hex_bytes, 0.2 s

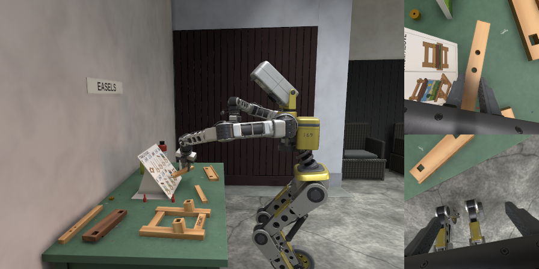R 207 247 1737, 0 100 0, 28 0 96, 110. L -99 421 1523, -4 89 45, 93 20 -32, 23. Base. Camera 1198, 0 14 99, 100 1 0

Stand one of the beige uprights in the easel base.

80080080080080080000087A7B16D18A3716AE0E11800800800
